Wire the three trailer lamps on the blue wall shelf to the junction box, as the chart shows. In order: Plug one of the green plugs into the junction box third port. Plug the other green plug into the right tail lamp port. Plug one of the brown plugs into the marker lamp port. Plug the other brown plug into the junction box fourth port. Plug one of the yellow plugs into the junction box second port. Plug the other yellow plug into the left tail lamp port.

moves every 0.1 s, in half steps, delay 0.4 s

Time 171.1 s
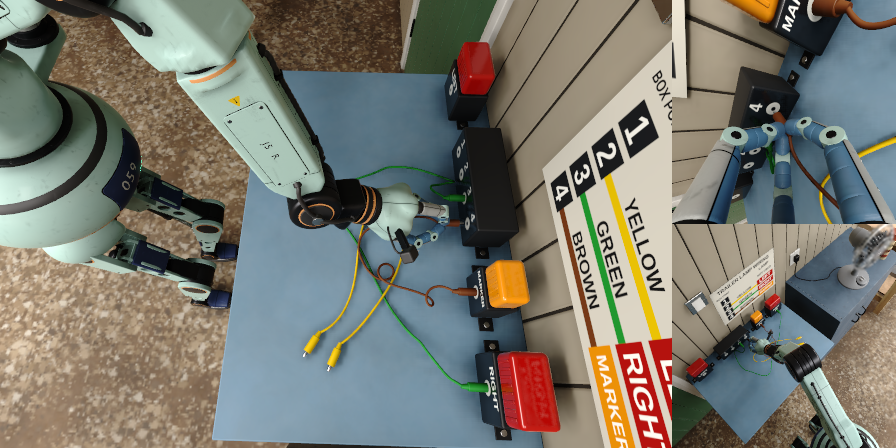C567 R546644314585552508447584514001t500493644i509504645m491503645e454534322

R507500501
R507502501
R504502501
R507500501
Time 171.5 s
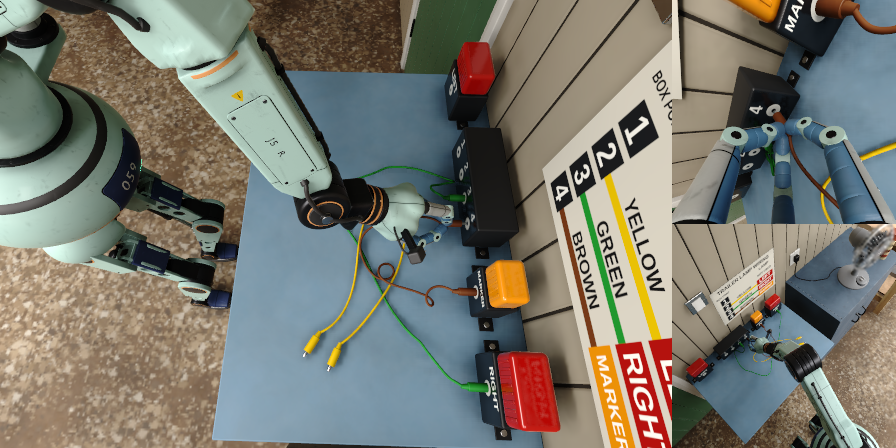C567 R547644314583555508444582513001t500493644i509504645m491503645e454533322

R510500501
R511500499
R511498499
R511498499
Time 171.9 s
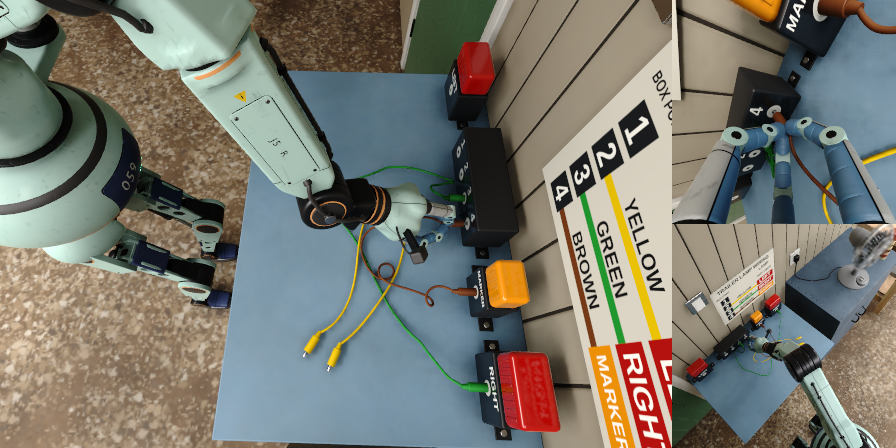C567 R548644314583555508444582513001t500493644i509504645m491503645e454534323

R513498501
Rt500502499
hold
hold
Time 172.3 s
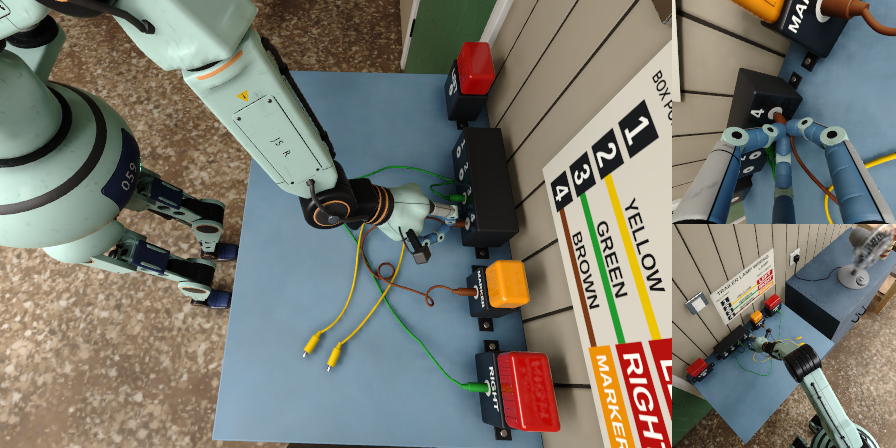C567 R549644314583555508444582513001t500494643i509505645m491505645e454534323

R511502502
R512504505
R513504503
R513502503m509495496
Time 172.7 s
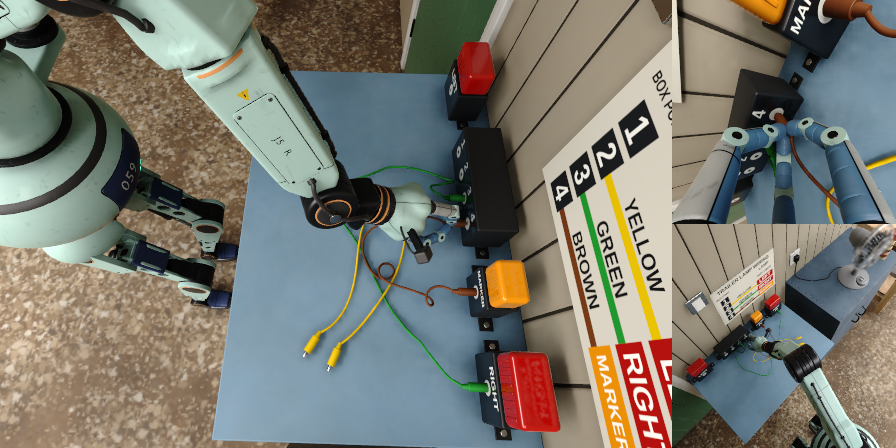C567 R549644314583555508444582513001t500495643i509505645m491505645e454534323

R516502503t500498501i495497498m506497498
hold
R517500502
R520500502
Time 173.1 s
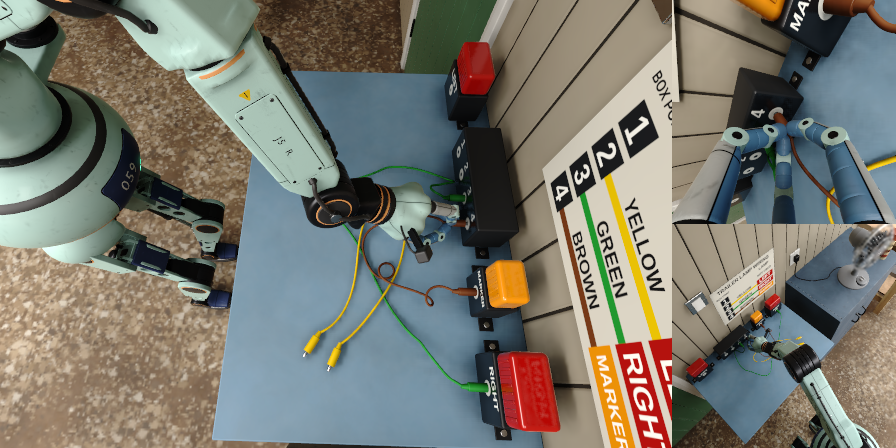C567 R549644315583555508444582513001t500495643i509506645m491505645e455535323

R521500500
Ri495495498
R521502500
hold
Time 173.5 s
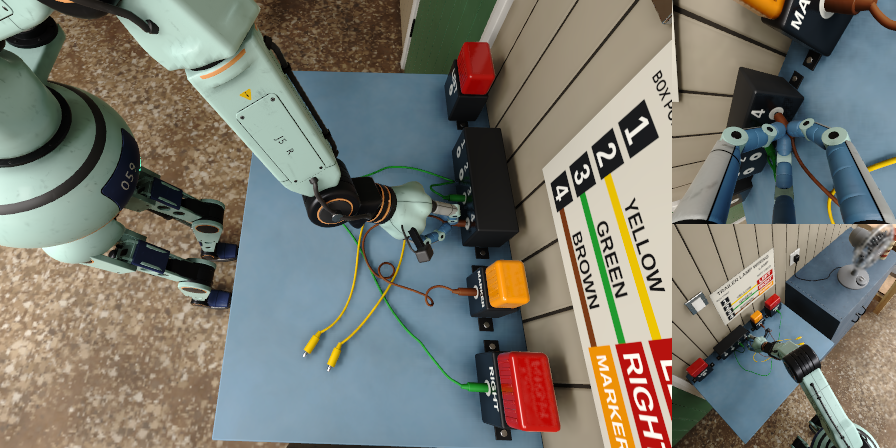C567 R550644315583556508444582513003t500493644i509507645m491506646e455535323

hold
R521500500
hold
R521498500
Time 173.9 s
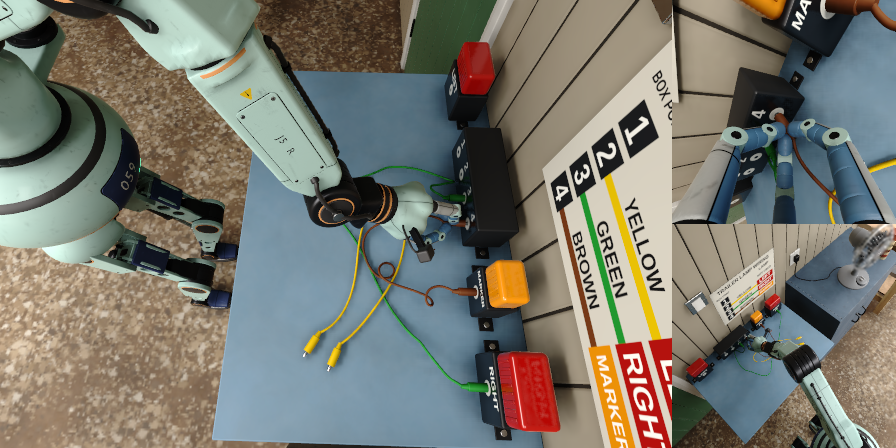C567 R550644315582556508443581513004t500493644i509508645m491507646e455535323

hold
R523500501
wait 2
R518500500
R514500499
R510500498
R507500498
hold
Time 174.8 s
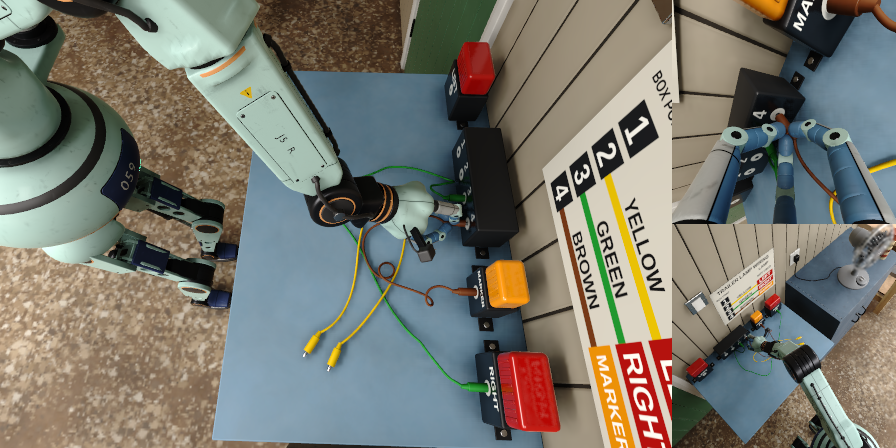C567 R550644315582556508443581513005t500493644i509509645m491508646e455535323

hold
R510500501
R511498499
R514498499
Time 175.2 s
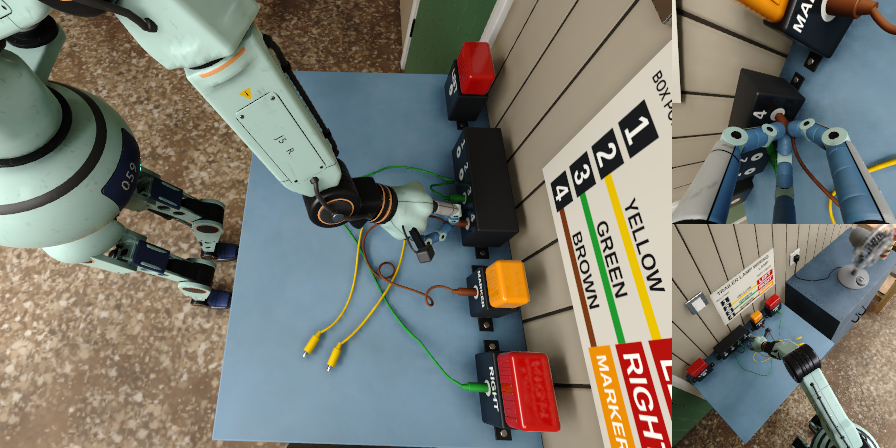C567 R550644315583555508444582513003t500493644i509507645m491506646e455534323

R514498499
R516498500
hold
R518500500
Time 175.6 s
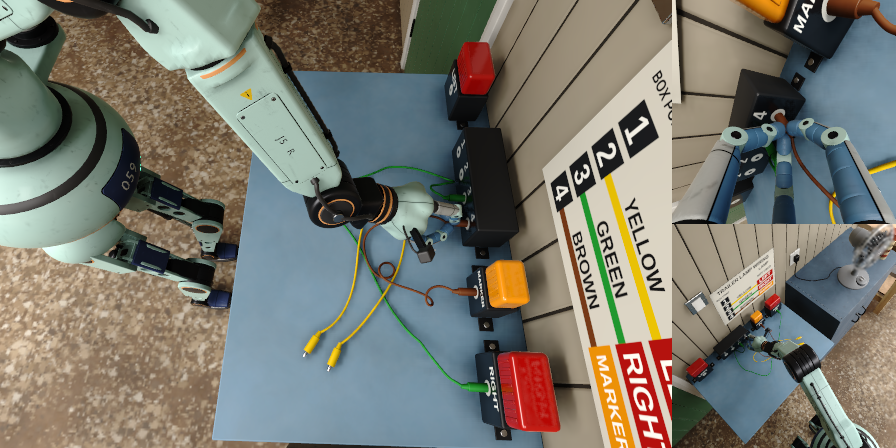C567 R550644314583555508444582513003t500493644i509506645m491505646e455535323

hold
R518500500
hold
hold
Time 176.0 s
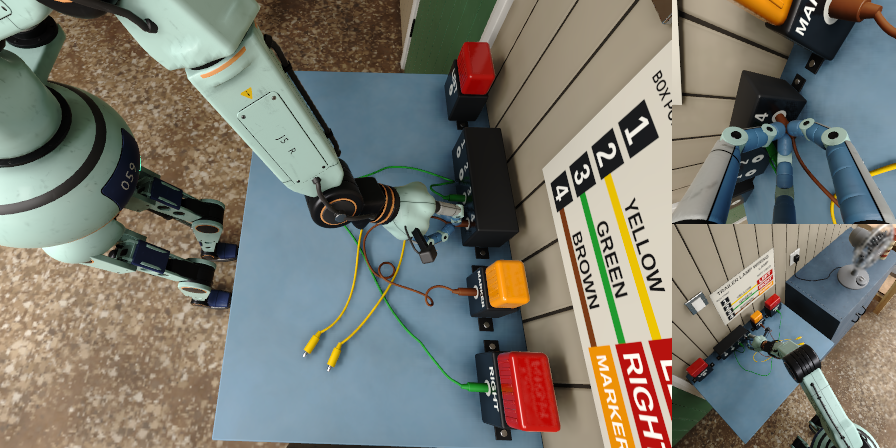C567 R551643314583556508444582513004t500493644i509507645m491507646e455535323

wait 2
R513502501
R507504501
R501504501
R499504501
R497502500
R497502500
Rt500501500m506498497
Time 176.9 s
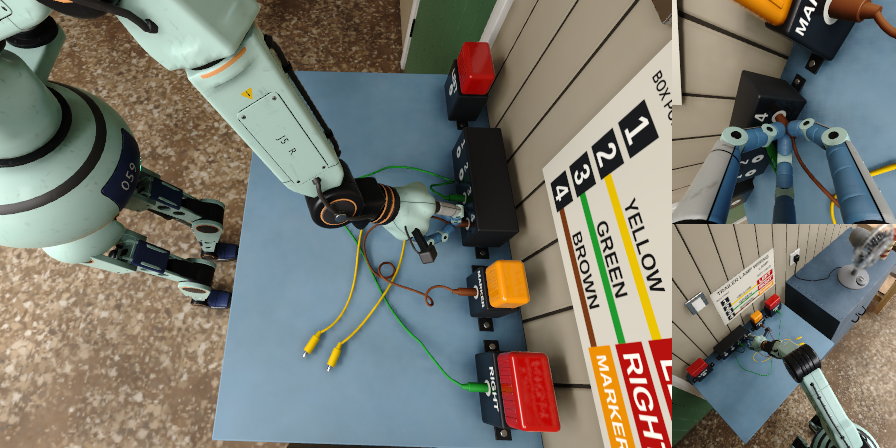C567 R551644314583556508444582513003t500493644i509507645m491506646e455535323

Rt500502499i493497496m507497496
Rt500503499i492497496m508497496
Rt500504498i491496495m509497495
Ri490496495m510497495
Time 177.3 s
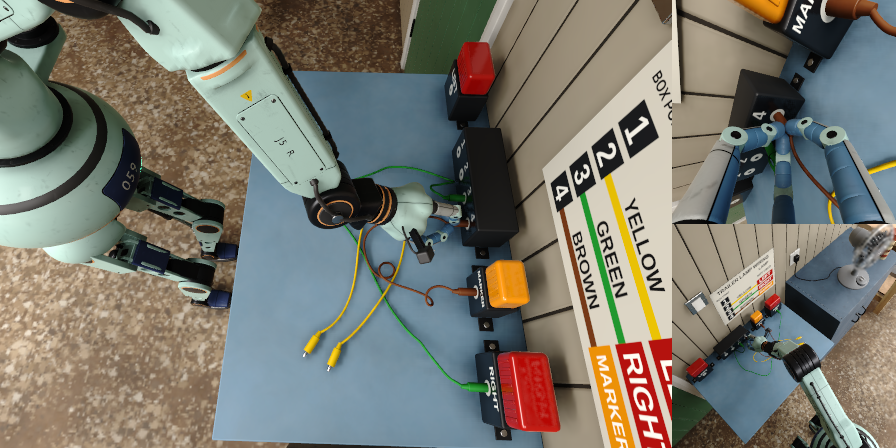C567 R550644314583555508444582513002t500493644i510504645m491504646e455535323

Rt500499499i495499497m505499496
Rt500491502i503504500m497504500
R500498500t500486502i509507501m491507501
R497496500t500488502i510508502m490508502
R487484499
R474470499t500499501i502501501m497502501
R465460501503506505500
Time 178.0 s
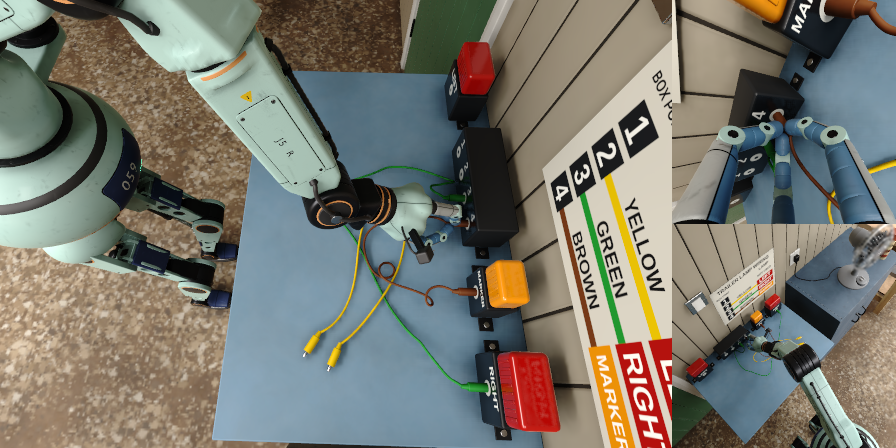C567 R550644314583555508445582513007t500488645i511505645m490504645e455535323

R460458502508512512500
R459462504511520521500m501500500
R459466504516526527500
R461474505518532532500
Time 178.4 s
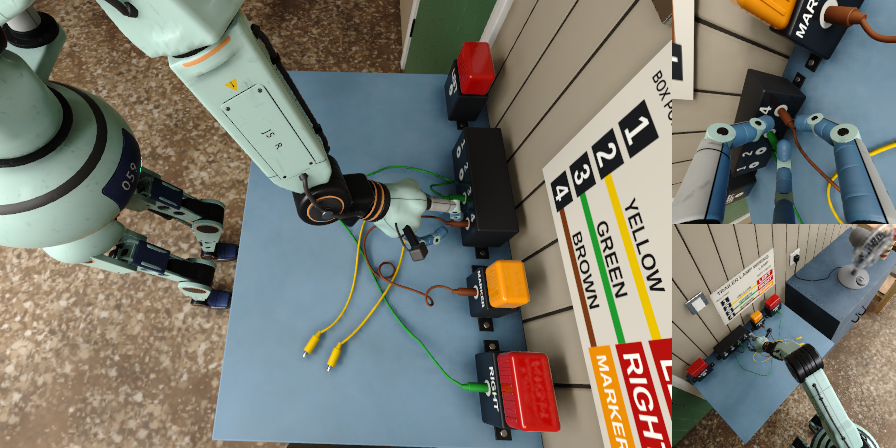C567 R546640314583555508444582514027t500479647i519511647m481511647e453531323

R465480504515538532500
R468484503512542532500
R469490505510542531500
R472494505507544528500
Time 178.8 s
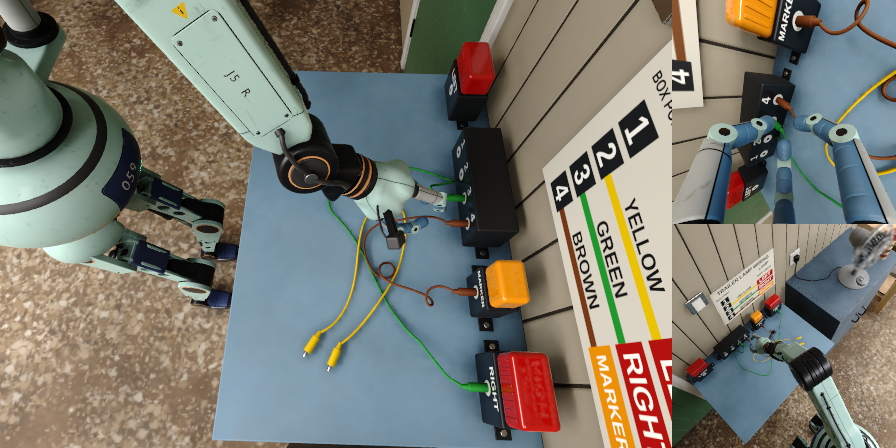C567 R537632315574567501436570531026t500479647i518510647m482511647e445518327

R473496503504546525500
R475498504499548523500
R476498503497550521500
R477500501494550519500
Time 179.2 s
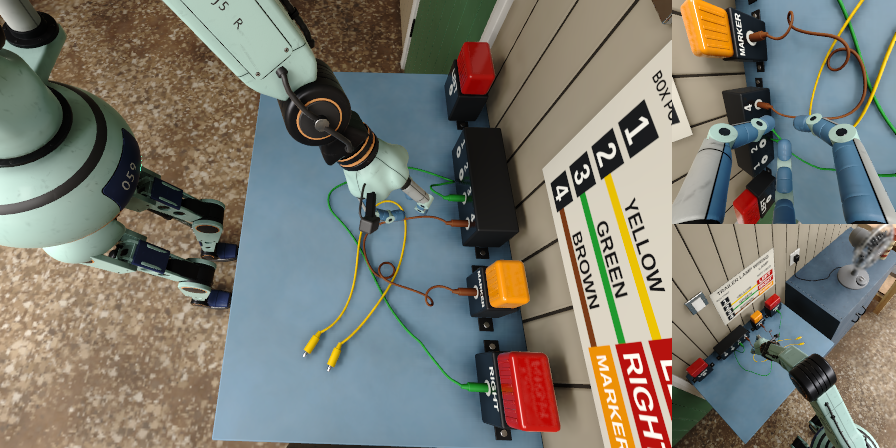C567 R529629315555583489436551557025t500479647i518510647m482511647e439511333

R479504503491548516500
R480506504487548515500
R479506503485550514500
R479510503482548511500
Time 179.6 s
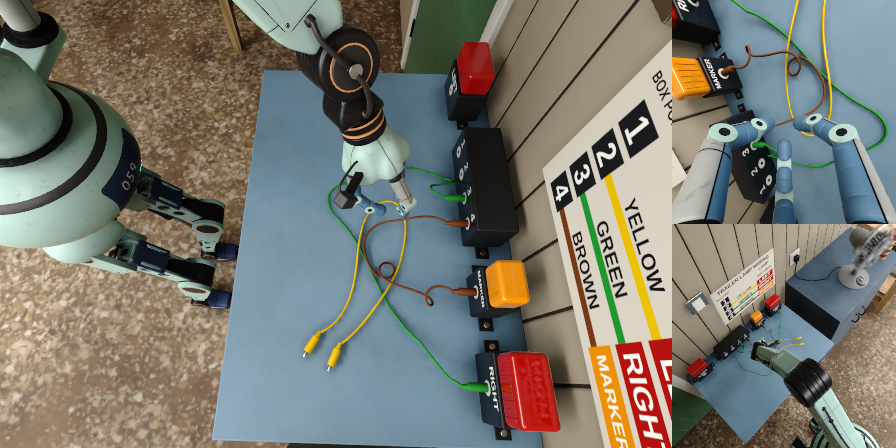C567 R523629316534590473453541578025t500479647i518510647m482511647e439511338

R480512504479548508500
R482512503475546507500
R483514501473544506500
R483518501472544505500
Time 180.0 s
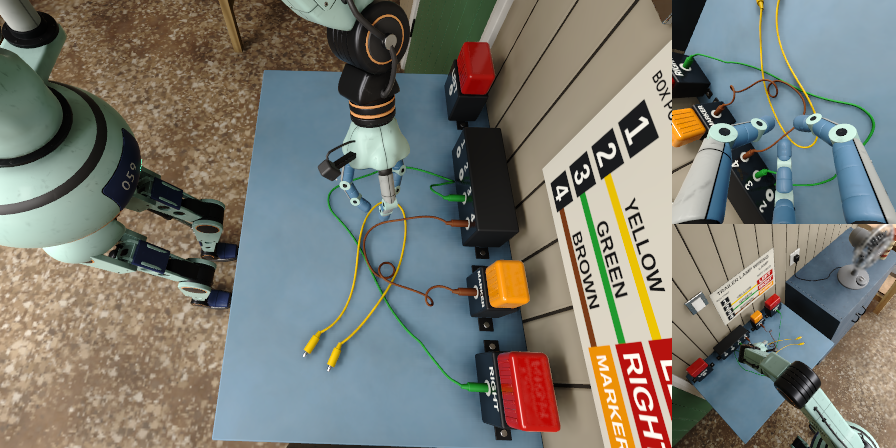C567 R517630316511589456479545587025t500479647i518510647m482511647e444515343

R484520500469542502500
R483524498469538502500
R484528497472534502500
R488530495477524501500
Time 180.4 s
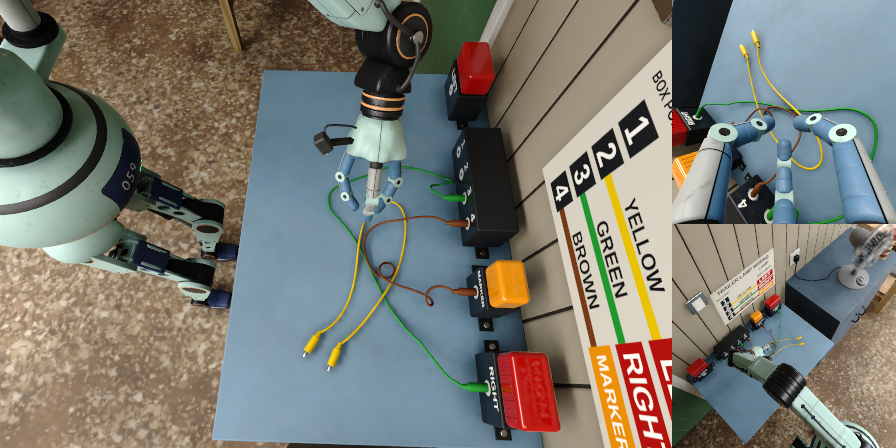C567 R512633316489580441505560580025t500479647i518510647m482511647e452525347

R491530495486516501500
R494518495492508501500
hold
R500502500
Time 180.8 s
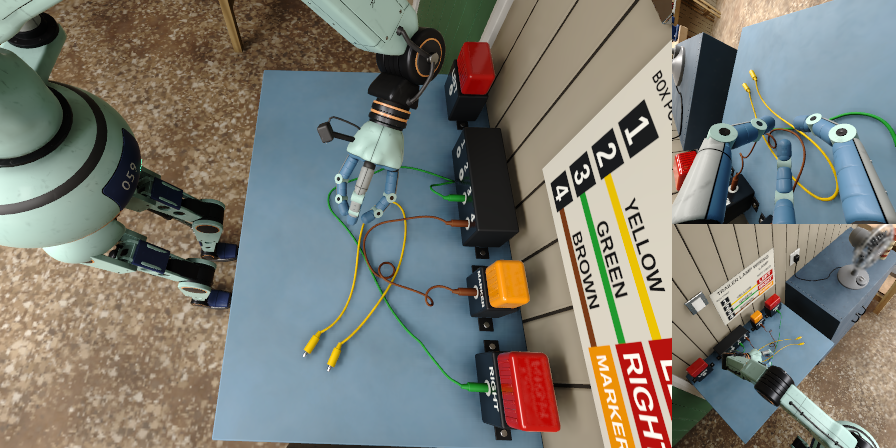C567 R508638315470565431524576561025t500479647i518510647m482511647e460539351

hold
hold
B500497500
B500491500
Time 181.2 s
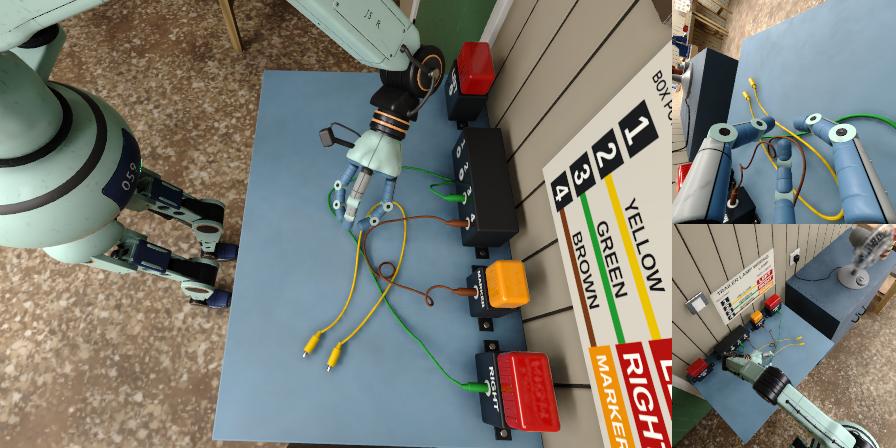C567 R507641314466561429527579555025t500479647i518510647m482511647e462546351

B500485500
B500479500
B500475500
B500471500
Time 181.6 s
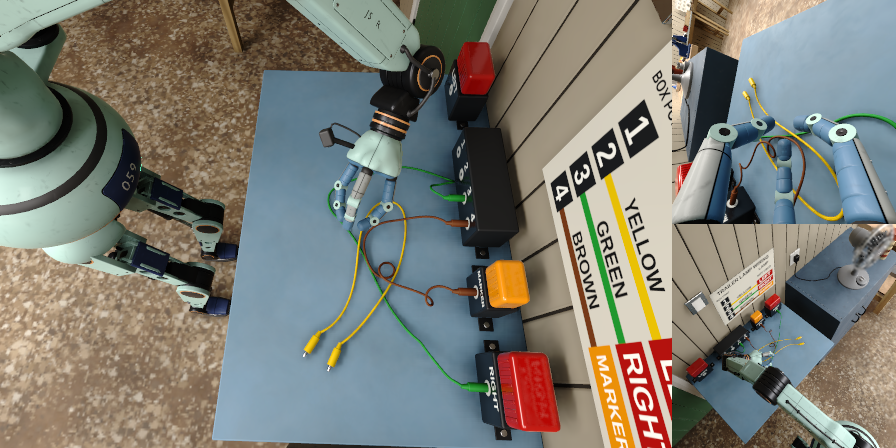C567 R507641314466561429527579555025t500479647i518510647m482511647e462546351

B500467500
B500465500
B500465500
B500465500
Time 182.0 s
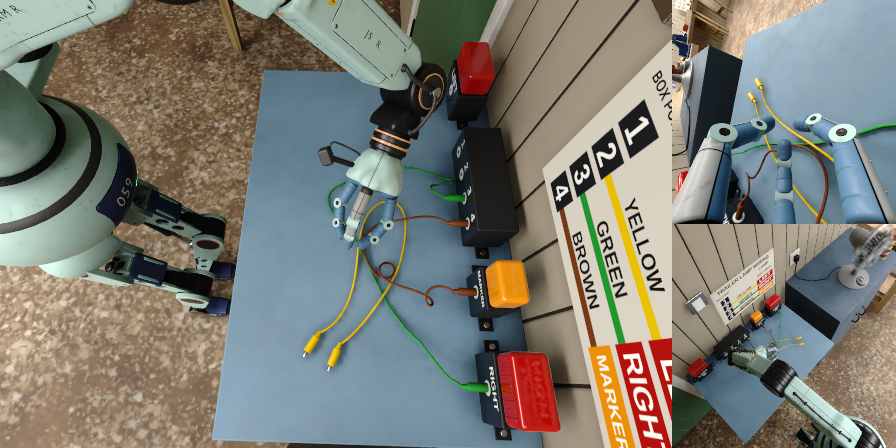C567 R507641304466561429527579555025t500479647i518510647m482511647e462546343

B500467500
B500469500
B500472501
B500476501
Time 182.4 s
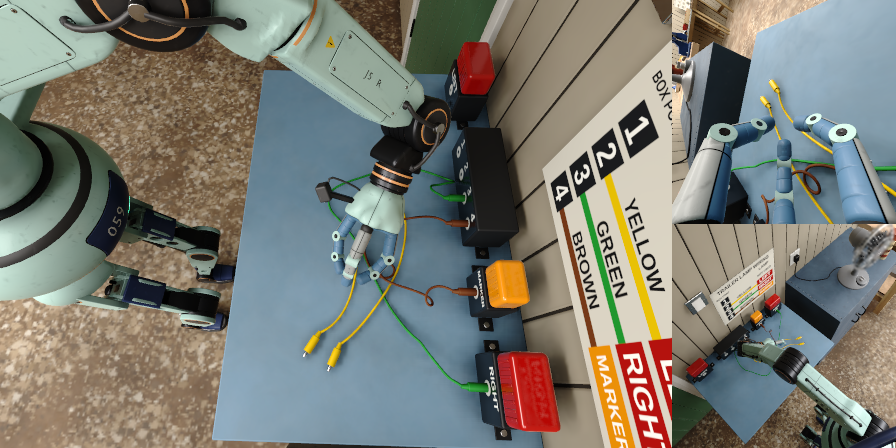C567 R506641289466561429527579555025t500479647i518510647m482511647e462546328

B500482500
B500488500
B500494500
hold
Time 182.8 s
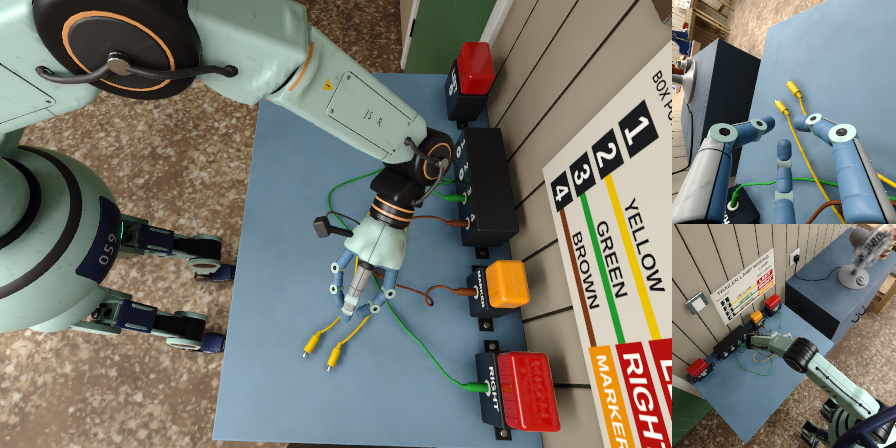C567 R506642276466562429527579556025t500479647i518510647m482511647e461546314

hold
hold
hold
R498502496
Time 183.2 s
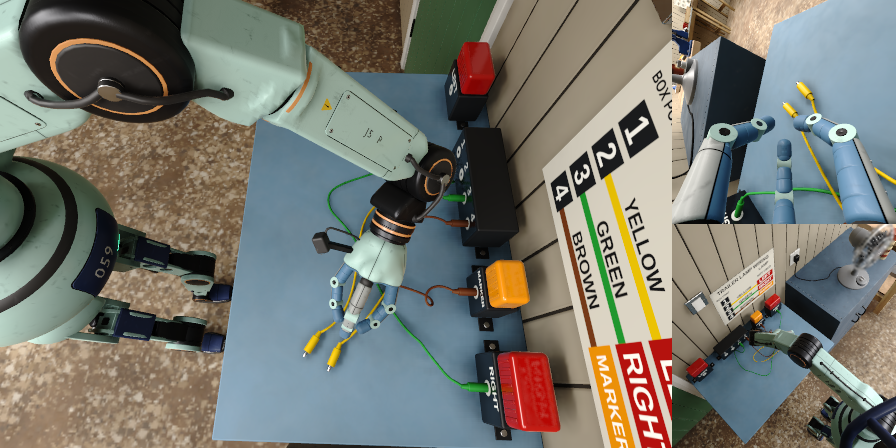C567 R506641271466562429527579556025t500479647i518510647m482511647e461546308

R492508479505502497500t500499500
R483518461510506495500
R480524453511508494500
R480528456511506494500
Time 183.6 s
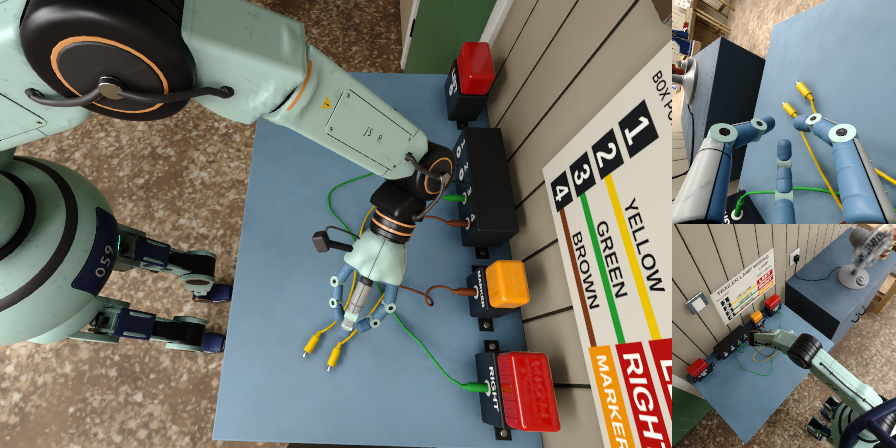C567 R506642271466561429527579555025t500479647i518510647m482511647e461546309

R485528465510504495500
R490528475507504498500
R493524486504502498500
R498520493
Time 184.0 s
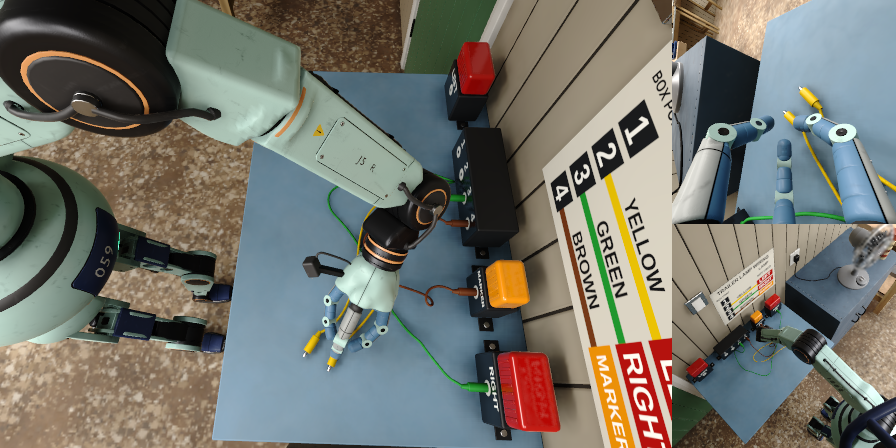C567 R502646263466567434532574559026t500479647i518510647m482511647e461544303

R499514499
R500512500m499501500
R499510499i501503500
hold
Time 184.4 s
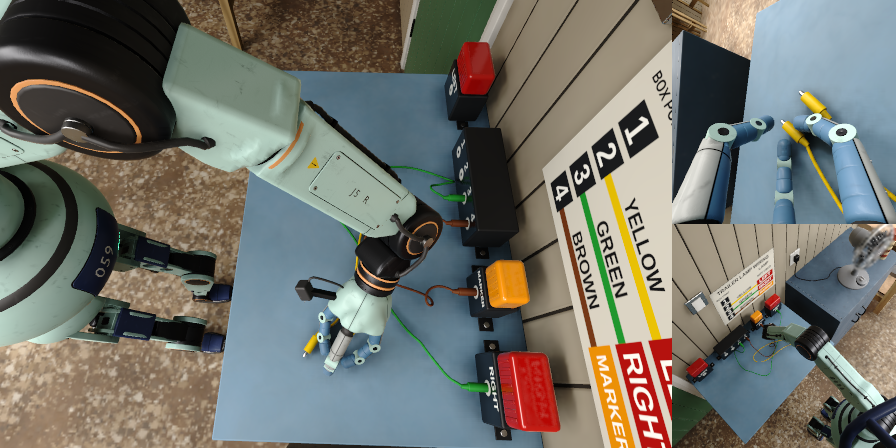C567 R500652259466571438535571562026t500478647i518510647m482511647e461544299

Ri501506501m499505501
Rm498506502
Rt500504500i498503502m501503502
Rt500505498i497502500m503501500
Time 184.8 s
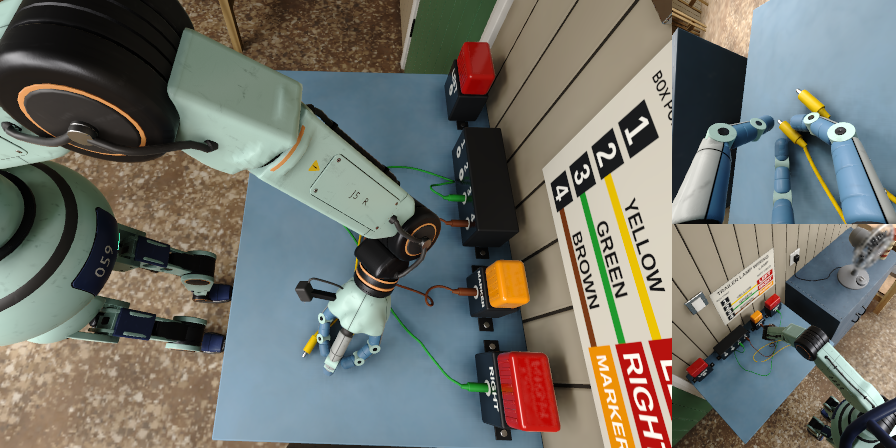C567 R500653259466571438535571562023t500478647i518507645m482507645e461545299

R501506499t500508497i493499498m507499498
R501506499t500509496i490497496m510497496
R500506500i491498496m509497496
Ri493498497m507498497
hold
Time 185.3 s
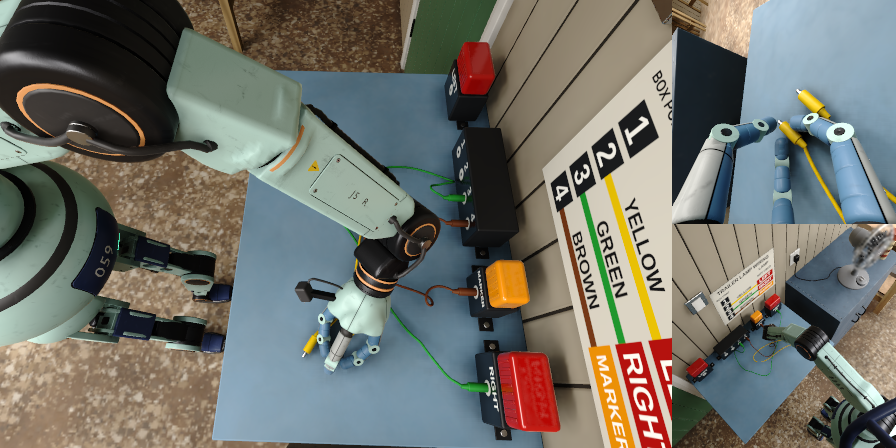C567 R500653259466571438535571562018t500483646i516506645m484506645e461545298

R500504500
hold
R500506500m507500498
Ri494500498
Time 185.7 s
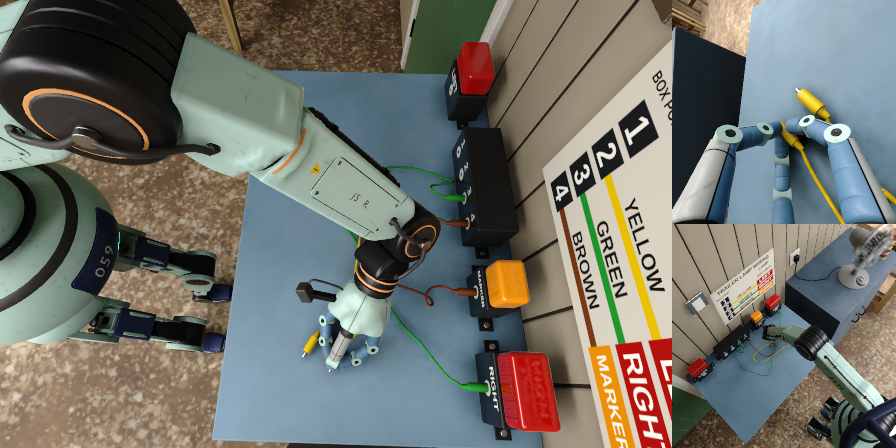C567 R500654259466571438535571562008t500489643i512504643m488504644e461546298

R499508499t500502499
Ri493501498
Rt500503499
Rm507502498
hold
Ri494502498
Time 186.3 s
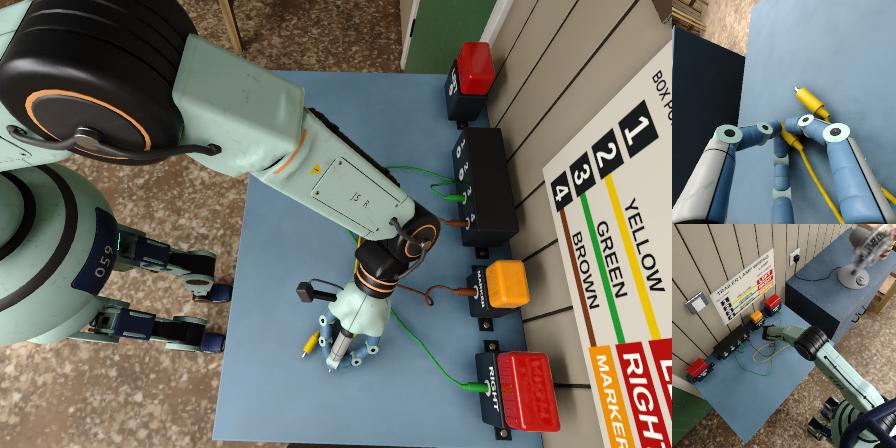C567 R501654259466571438535571562008t500489643i512503643m488503643e462546299

R499506499
R499500499
R500494500
R500484500
R500474503500498500500t500501500i493499498m507499497
R500462506500496500500
R502450507500492500500i493498497
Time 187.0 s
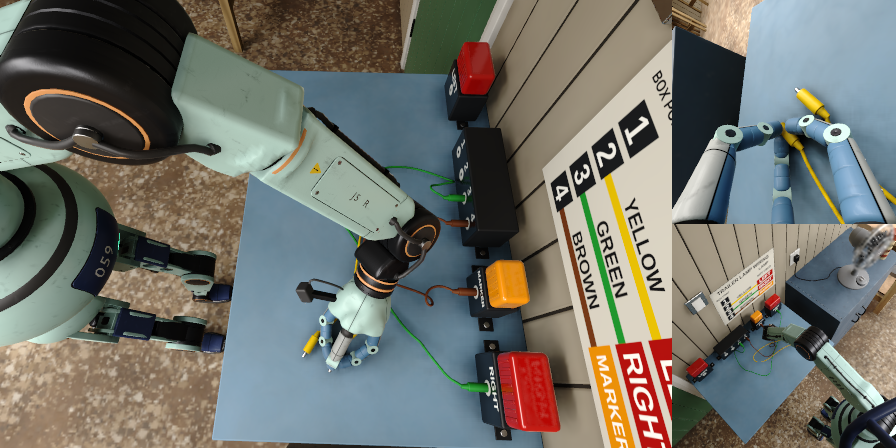C567 R500654259466571438535571562008t500490643i512504644m488504644e461546299

R502434510500484500500
R502424513500476500500
R501418517499470501500
R501420523499468501500
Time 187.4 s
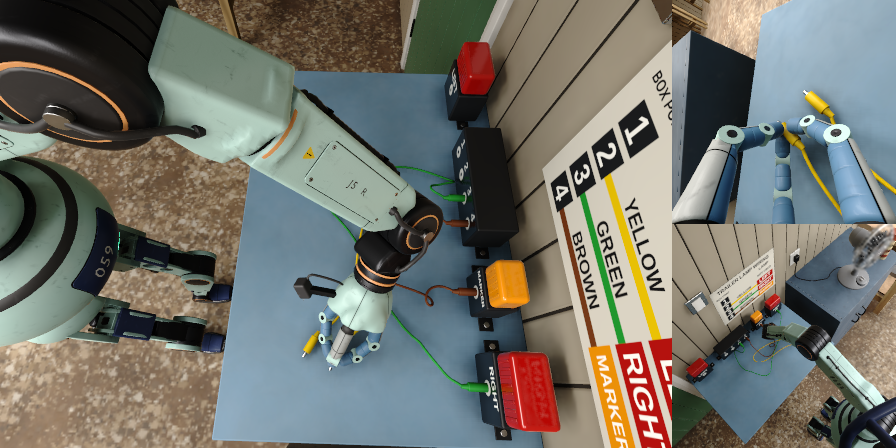C567 R501647259467571437533571563007t500491643i512505644m488505644e460542299

R507428528500466500500
R509434532501464501500
R512438538500464503500
R514444542499464501500i493499497
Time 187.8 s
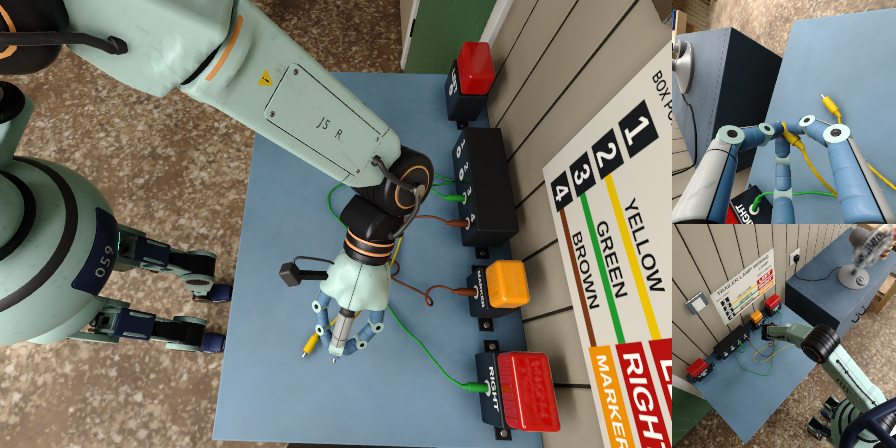C567 R501630262480571432520571568007t500491643i512505644m488505644e452527302

R515452543500464500500
R517458541500464500500
R517464541500466500500
R517468547500464500500
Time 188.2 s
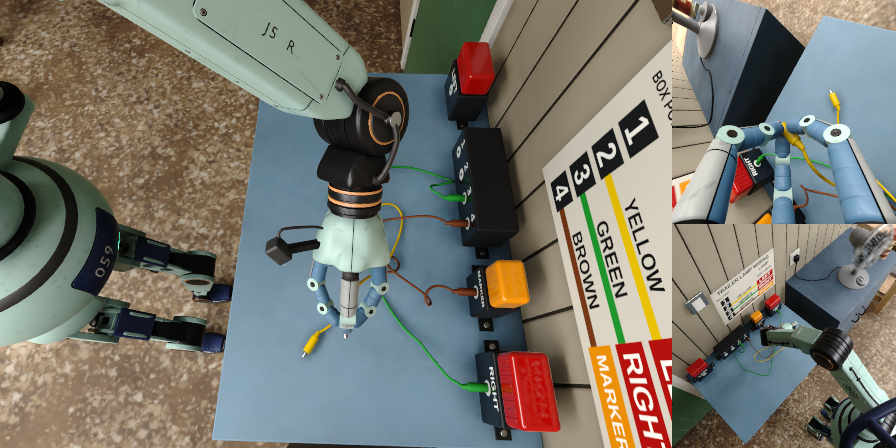C567 R504616270499571429501571571007t500491643i512505644m488505644e442514306

R520474550500464500500
R522478551500464500500
R522480554500464500500
R522480554500464500500
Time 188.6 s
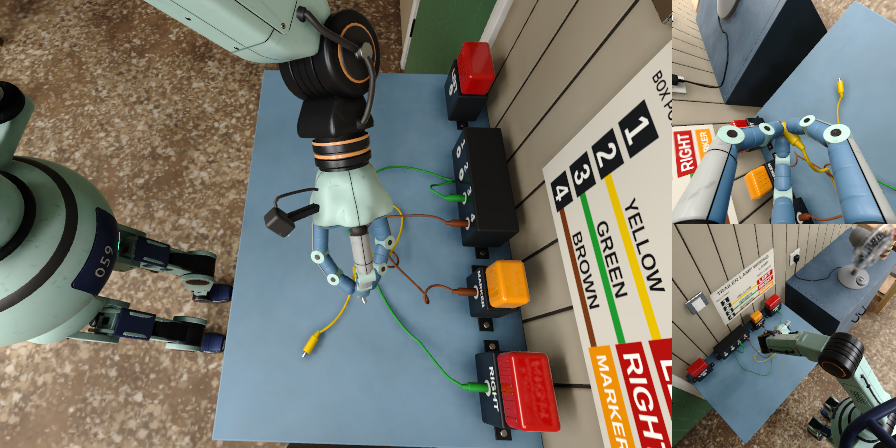C567 R508607279518571432482571569007t500491643i512505644m488505644e433506309

R522482557500464500500
R523486558500464500500
R526490561500464500500
R526492561503466500500
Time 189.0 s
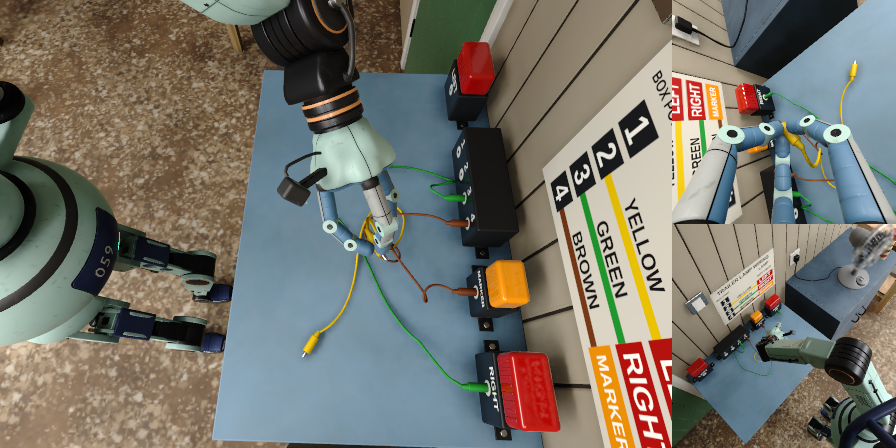C567 R513602291535571439464571561007t500491643i512505644m488505644e427502311

R522496551503472500500
R517498539500478500500
R510500522500486500500
hold
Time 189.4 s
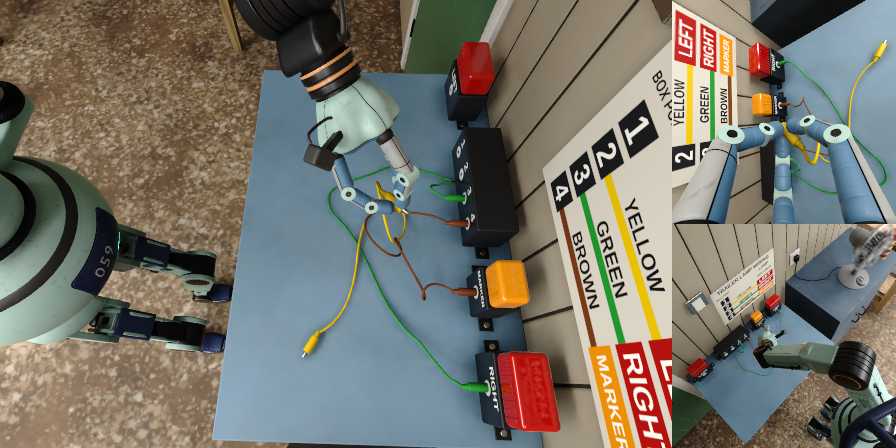C567 R519599304551571450449571549007t500491643i512505644m488505644e424500313

hold
hold
R503502518500492500500
R505504539500484500500
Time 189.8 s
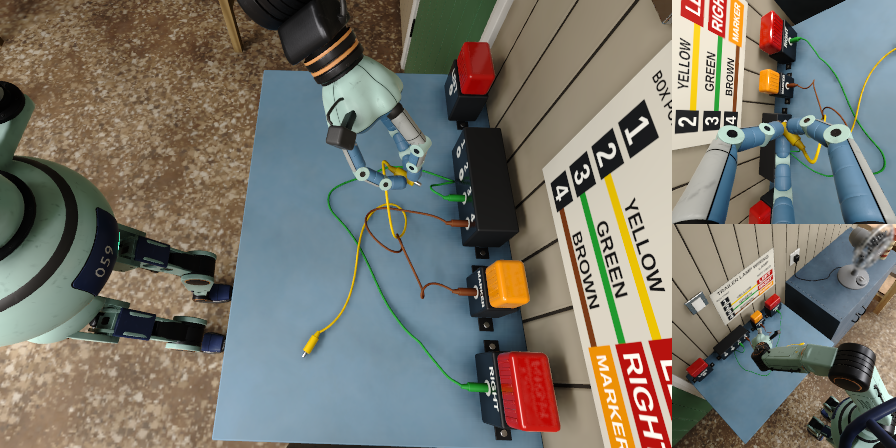C567 R522599312557571458443571542007t500491643i512505644m488505644e423500314

R506508559500476500500
R509512569500470500500
R508516582500468500500
R505518585500468500500
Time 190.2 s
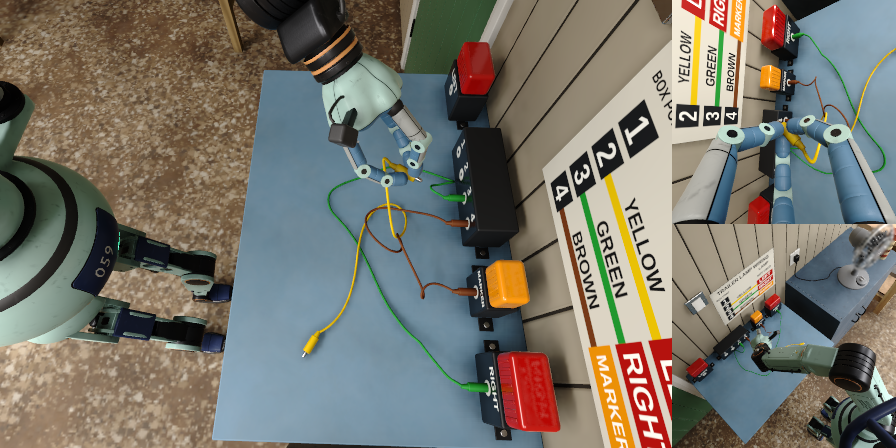C567 R523599314559571461441571539007t500491643i512505644m488505644e423499314

R504520583501468501500
R503522575503472500500
R502520558501478499500t500502500i495498498m505498498
R503516545500484500500
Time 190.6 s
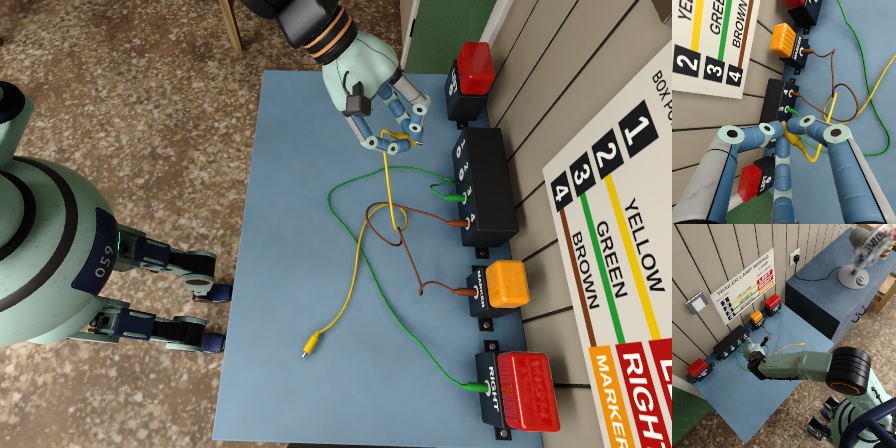C567 R525602331566571474434571526007t500491643i512505644m488505644e424500318

R502510525500490500500t500498503i503502504m496502504
Rt500499503m497502504
Rt500501502i501501503m499501503
Rt500503501i498499501m502499501
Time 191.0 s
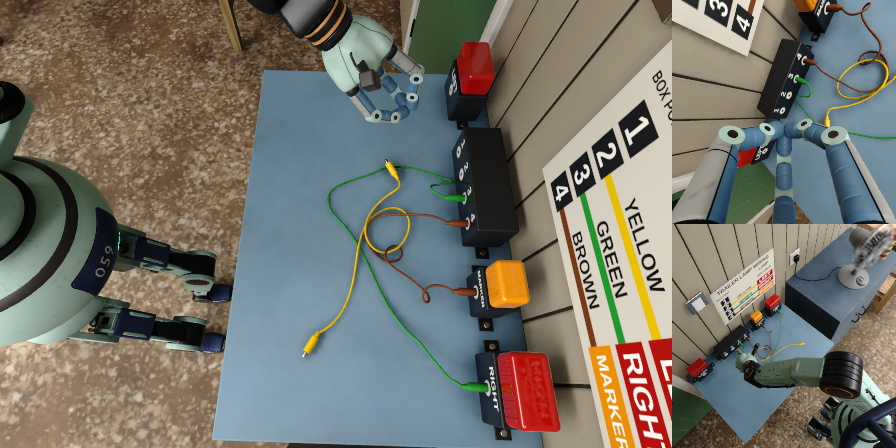C567 R525606346569571487431571513000t500492643i507504642m493504642e425503322

R500500500t500505500i497498500m503498500
Ri496498500m504498500
R500500500500498500500t500495500i503502500m497502500
R501506496500490503500t500486500i510506500m490505500
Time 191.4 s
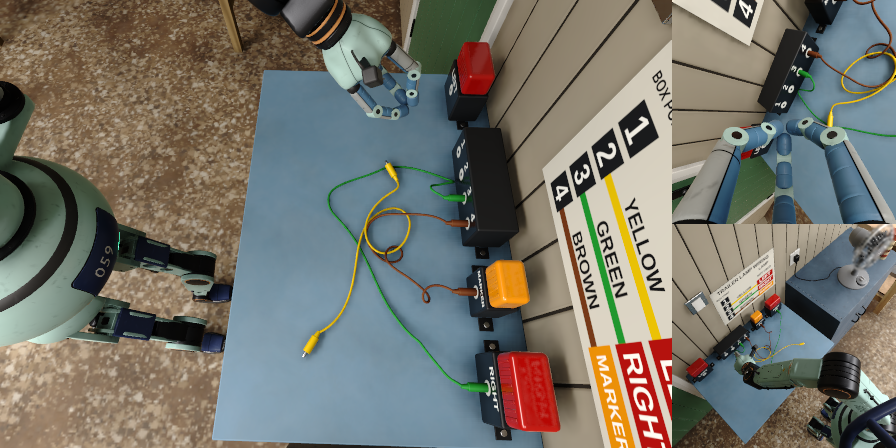C567 R525607348570571489430571511004t500491646i510506646m491506646e426503323

R501512490499478507500m490505500
R503518484498466509500i507504500
R505524483498458511500
R506526481499454513500
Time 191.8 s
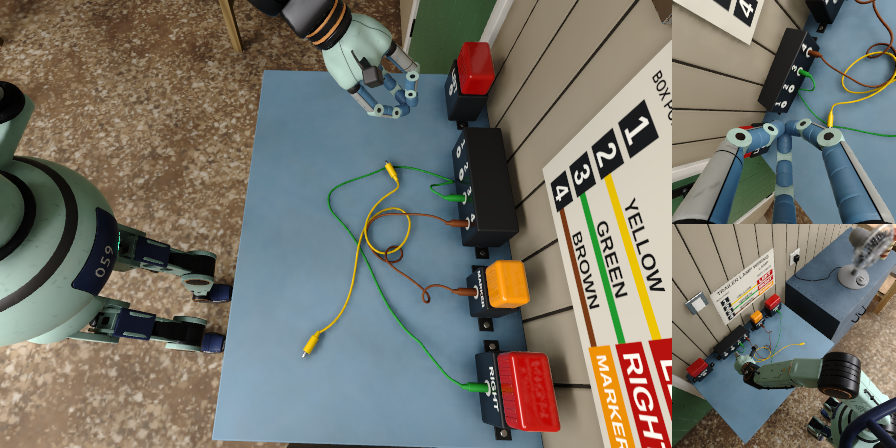C567 R525607348570571490430571510004t500490647i509506647m491506647e426503323

R506528481501452511500
R504528480501452508500
R504528480501450508500
R506528481502450507500
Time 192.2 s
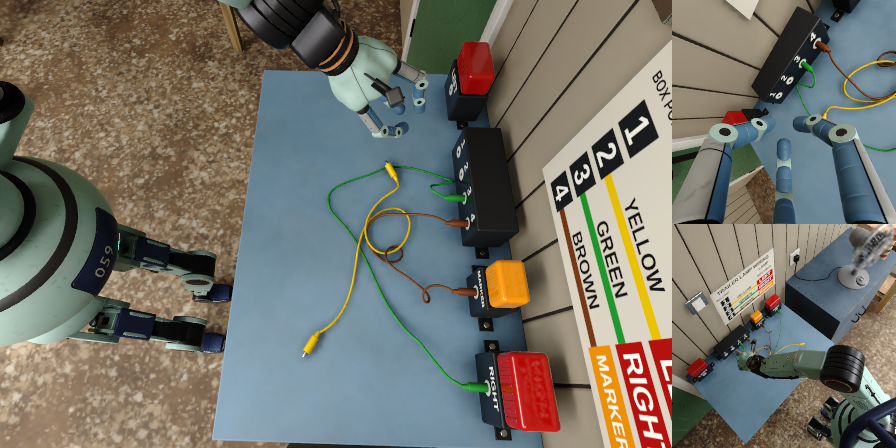C567 R526612345565576507425565490024t500480647i518511647m482510647e427503318

R506530481505450507500
R506528481506452505500
R507528483506452502500
R506530484506452502500
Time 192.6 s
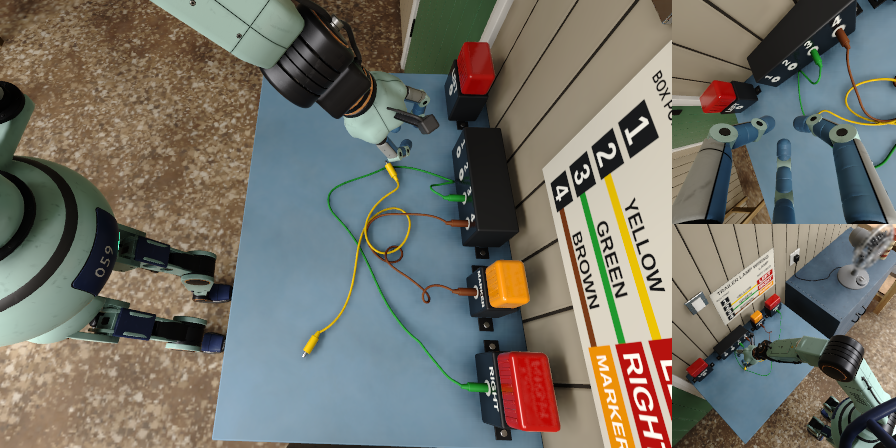C567 R527618342553580529430561462025t500480647i518511647m482510647e432506311

R505530486507452501500
R506530487507450498500
R508530485507450498500
R506530487507452498500
